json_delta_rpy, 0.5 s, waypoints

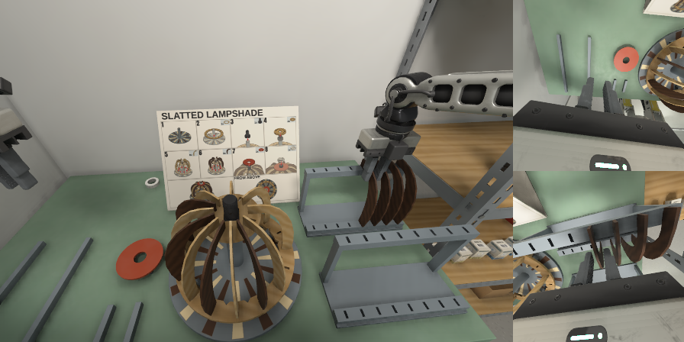R 547 -270 169, 0 0 -100, 14 -99 0, 20. L 380 420 271, 0 0 -100, -2 -100 0, 18. Base. Head 2 38. Camera 126 4 506, 78 3 -62, 4 -100 0

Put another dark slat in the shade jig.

{"right": {"position": {"x": -0.2, "y": 0.6, "z": -11.0}, "rotation": {"roll": 0.0, "pitch": -0.3, "yaw": 0.0}}, "left": {"position": {"x": -0.2, "y": 0.0, "z": 0.0}}}
